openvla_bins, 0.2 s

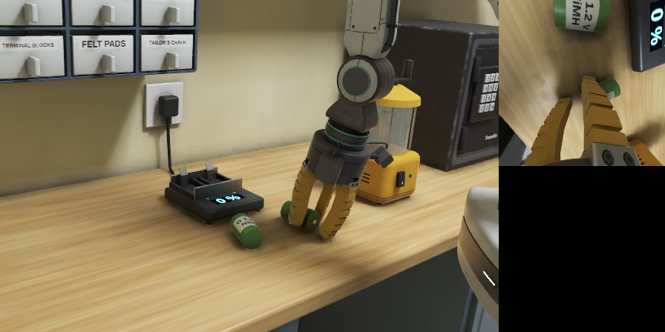R 100 91 894, -25 87 43, -60 -49 64, 36. Camera 371, 6 -95 -31

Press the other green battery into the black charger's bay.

127 111 123 128 128 128 8
